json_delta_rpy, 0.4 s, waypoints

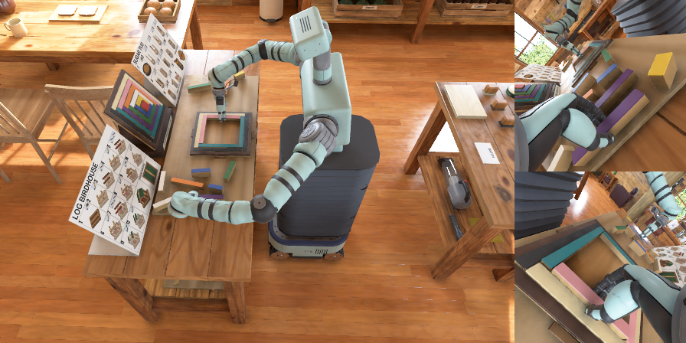R 457 -170 842, -2 -13 -99, 2 99 -13, 18, tips 13 22 105, 19 52 106, 4 52 105. L 526 329 836, 0 0 -100, 1 100 0, 20, tips 13 -23 105, 17 -56 105, 3 -56 106. Base. Camera 256 1052 2048, 2 -60 -80, -100 -3 -1

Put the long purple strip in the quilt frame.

{"right": {"position": {"x": 0.0, "y": -2.2, "z": 12.0}, "rotation": {"roll": 0.0, "pitch": 0.0, "yaw": -0.3}, "grip": 0.43, "thumb": {"thumb_x": 0.0, "thumb_y": -7.6, "thumb_z": -0.1}, "index": {"index_x": 0.0, "index_y": 11.8, "index_z": -1.0}, "middle": {"middle_x": 0.0, "middle_y": 9.3, "middle_z": -0.1}}, "left": {"position": {"x": -0.2, "y": 0.5, "z": 0.3}, "grip": 0.02, "thumb": {"thumb_x": 0.9, "thumb_y": -8.9, "thumb_z": -2.1}, "index": {"index_x": 0.1, "index_y": 6.9, "index_z": -1.5}, "middle": {"middle_x": 0.5, "middle_y": 4.9, "middle_z": -0.2}}, "base": {"forward": 0.2, "left": 0.1, "turn_left": 0.0}}
